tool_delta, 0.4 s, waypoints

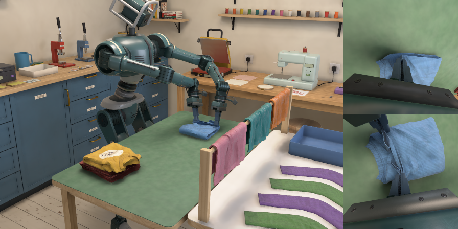R 146 707 1938, 10 90 -43, -56 -30 -77, 3. L 258 710 1873, -14 95 -28, -52 -31 -80, 5. Base. Camera 1534, 0 33 94, 100 0 0

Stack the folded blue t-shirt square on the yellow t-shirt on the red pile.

R500500500500500500537 L500500500500500500535 B500500500
